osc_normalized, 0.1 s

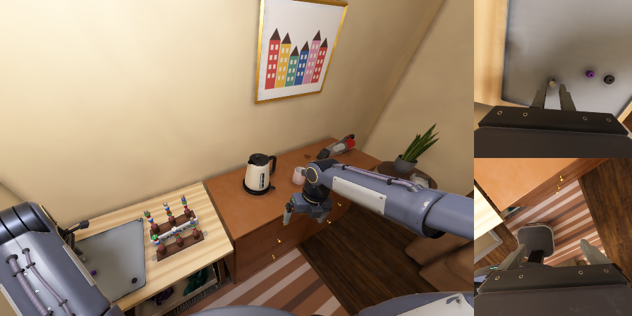R 364 -253 1063, 0 -1 -100, 0 -100 1, 110. L 375 635 850, 1 0 -100, -81 -59 -1, 25. Base. Camera 59 -3 1568, 80 -4 -60, -5 -100 0

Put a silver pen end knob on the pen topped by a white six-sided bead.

[0.000, 0.000, 0.000, 0.000, 0.000, 0.000, -1.00, 0.000, 0.000, -0.050, 0.000, 0.000, 0.000, 0.55, 0.000, 0.000, 0.000]
